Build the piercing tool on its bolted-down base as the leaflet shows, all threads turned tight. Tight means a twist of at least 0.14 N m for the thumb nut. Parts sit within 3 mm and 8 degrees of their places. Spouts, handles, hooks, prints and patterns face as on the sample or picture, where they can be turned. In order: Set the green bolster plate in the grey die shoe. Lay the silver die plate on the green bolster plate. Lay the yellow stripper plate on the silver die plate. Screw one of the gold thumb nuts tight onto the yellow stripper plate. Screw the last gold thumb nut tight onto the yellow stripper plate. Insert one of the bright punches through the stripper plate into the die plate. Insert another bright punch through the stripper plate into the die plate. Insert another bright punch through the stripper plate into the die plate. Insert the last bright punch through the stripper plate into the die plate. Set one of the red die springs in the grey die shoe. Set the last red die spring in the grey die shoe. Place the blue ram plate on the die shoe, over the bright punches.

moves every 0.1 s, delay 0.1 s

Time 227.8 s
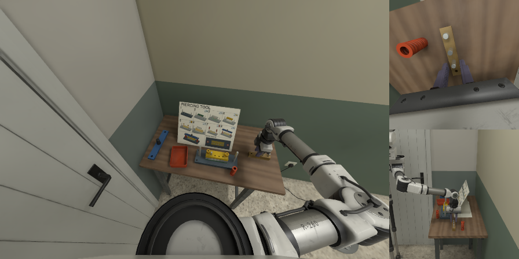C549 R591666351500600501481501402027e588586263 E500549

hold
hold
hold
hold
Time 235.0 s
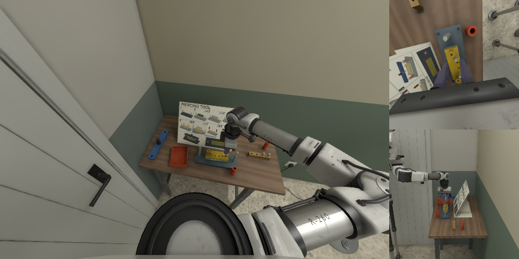C548 R542643342500600501481501402027e588570266 E500549

R542488507
R552495508
R562499509
R566500510e502507490
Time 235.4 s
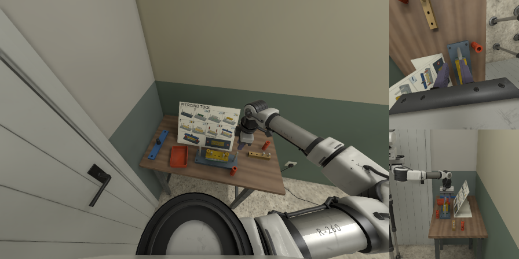C549 R563638345500600501481501402027e589567259 E500549

R563501510
R556503509
R549508507
R541514506
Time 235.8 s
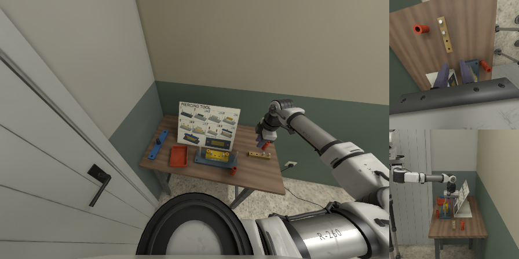C549 R584639348500600501481501402027e589570258 E500549

R533521505
R525528505
R518535503
R512535502
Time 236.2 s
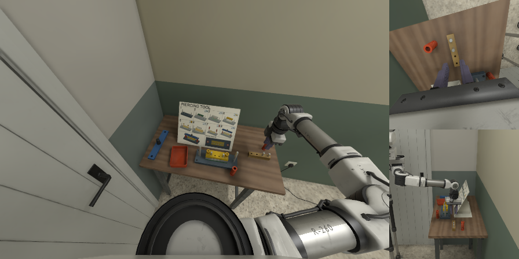C549 R597650350500600501481501402027e589576261 E500549

R506529501
R502519501
hold
R500502500
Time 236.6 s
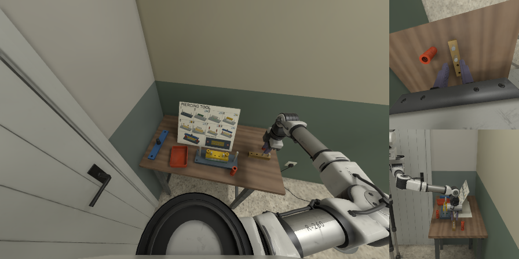C549 R599659350500600501481501402027e589581262 E500549

hold
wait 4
R501505498
R502510496
R502516495
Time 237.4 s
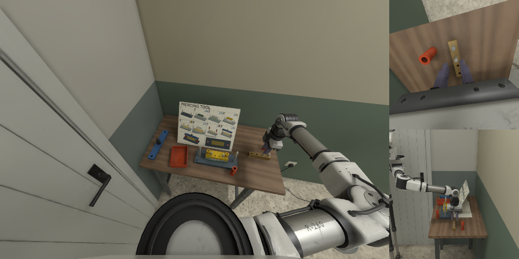C549 R599659350500600501481501402027e589581262 E500549

R501517497
R500514499
R499509501
hold
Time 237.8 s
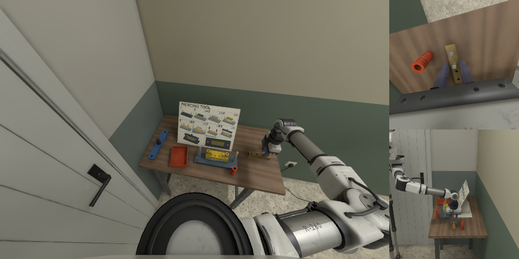C549 R600665349500600501481501402027e589584261 E500549

R500502500
hold
hold
hold
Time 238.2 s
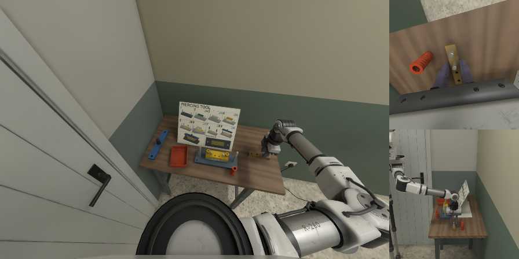C549 R600666349500600501481501402027e588585262 E500549

R499500500500500500474
hold
R500500500
hold
hold
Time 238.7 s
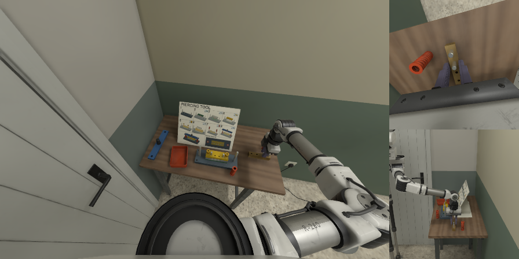C549 R600666349501600501481501402015e589585262 E500549

hold
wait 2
R500496500
R500490500
R500477500
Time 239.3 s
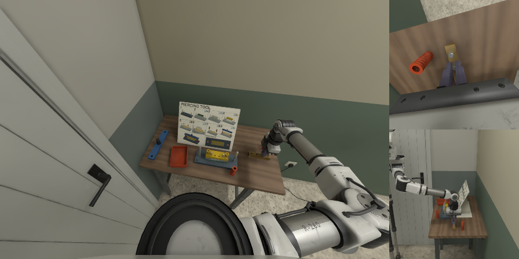C549 R600666349500600501481501402009e589585262 E500549

R499462500
R496451501
R490450502
R484456503e500481499
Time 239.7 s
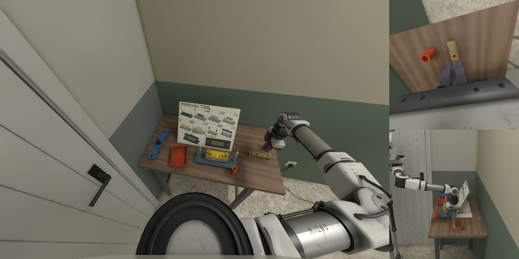C549 R599653349501600501481501402009e589577260 E500549

R477464505e499484502
R469475506
R461486508
R452492508
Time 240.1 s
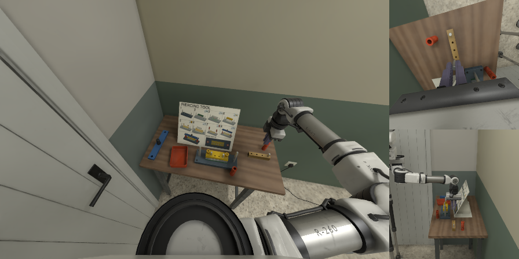C548 R590638351501600501481501402009e589570260 E500549

R441497506
R433499502
R430500495
R431500488e497498512
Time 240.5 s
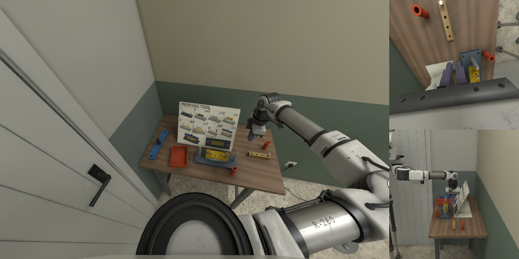C549 R564636353501600501481501402009e587566267 E500549

R433500483e497499512
R439502482e496500514
R449507483e496501514
R460515487e496507515
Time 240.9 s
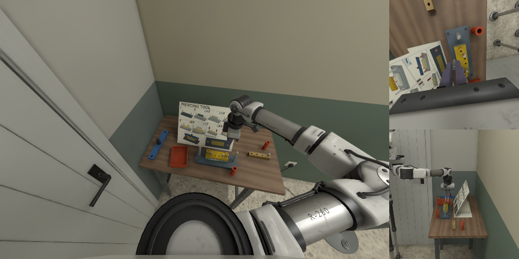C548 R538636347501600501481501402009e586566272 E500549

R472525490
R483529494
R492525497
R497515499
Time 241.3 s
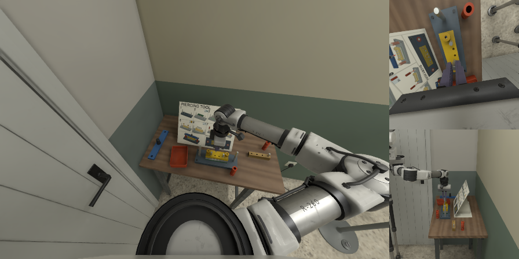C549 R528644344500600501481501402009e585570275 E500549

R499507500
hold
hold
hold
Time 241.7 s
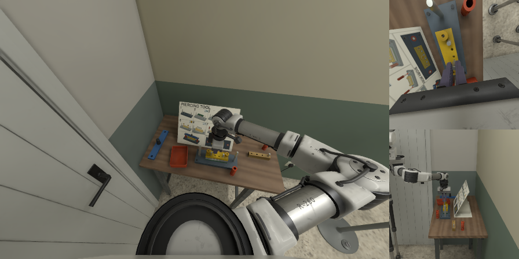C549 R527649344500600501481501402009e585572276 E500549

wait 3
R501501500
R502502499
R503503499
R502504499
R502504500
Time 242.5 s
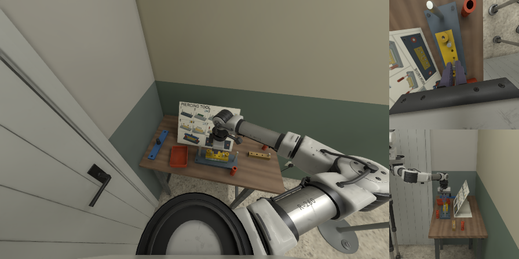C549 R528649343500600501481501402009e585572275 E500549

R501505500
R500505500
R499506500
R500506500
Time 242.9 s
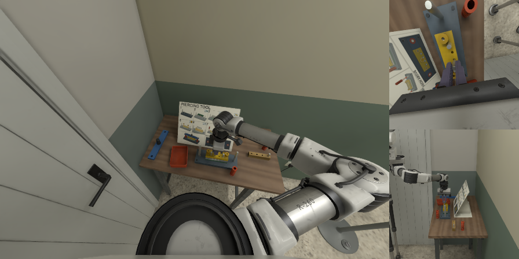C549 R528651343500600501481501402009e586573275 E500549

R500506500
R500506500
R500506500
R500506500
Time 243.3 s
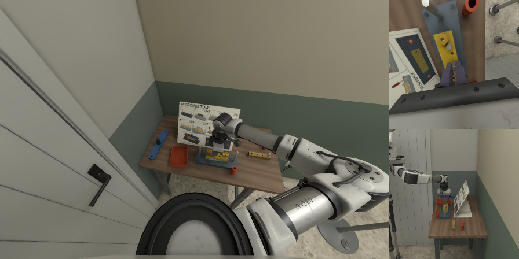C549 R528654343500600501481501402009e585575276 E500549

R500505500
R500505500
R500506500
R500506500
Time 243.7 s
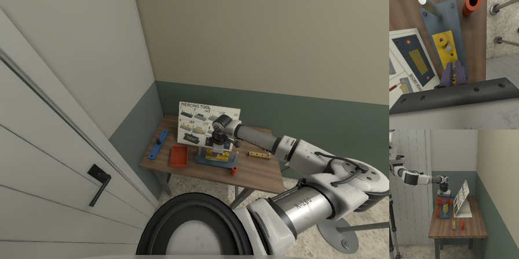C549 R528656343500600501481501402009e585575276 E500549

R500506500
R500507500
R500500500
hold
